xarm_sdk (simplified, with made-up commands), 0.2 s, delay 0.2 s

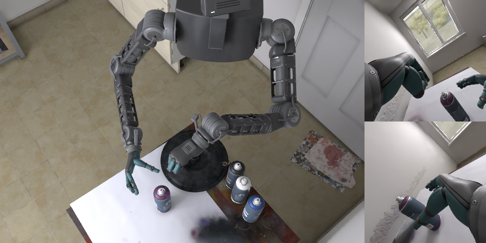R 591 -236 130, 60 79 -8, 80 -60 1, 96, tips 15 -12 123, 21 106 124, 4 106 125, -13 107 122. L 607 -128 319, 35 -35 -87, -63 60 -49, 0, tips 21 -44 80, 18 -48 124, 6 -44 74, -10 -40 66. Camera 1129 -29 1599, -49 -5 -87, -9 100 -1
right.set_servo_cartesian([591.1, -236.4, 129.6, 172.4, -85.5, 60.4])
right.set_gripper_position(850)
right.move_thumb(15.0, -12.0, 123.1)
right.move_index(21.1, 105.7, 124.2)
right.move_middle(4.0, 106.3, 125.3)
right.move_ring(-12.5, 106.7, 121.6)
left.set_servo_cartesian([607.3, -127.7, 319.1, -150.4, -0.6, -134.2])
left.set_gripper_position(0)
left.move_thumb(20.7, -43.8, 80.3)
left.move_index(17.7, -47.5, 124.5)
left.move_middle(6.3, -43.7, 74.3)
left.move_ring(-10.0, -40.1, 66.2)

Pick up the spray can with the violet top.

right.set_servo_cartesian([594.4, -236.3, 127.8, 179.8, -86.5, 52.5])
right.move_thumb(14.9, -12.0, 123.1)
left.set_servo_cartesian([610.4, -135.0, 319.0, -150.1, -0.1, -134.7])
left.move_thumb(20.7, -43.9, 80.1)
left.move_index(17.7, -47.6, 124.7)
left.move_middle(6.1, -43.2, 74.8)
left.move_ring(-10.4, -39.9, 66.0)
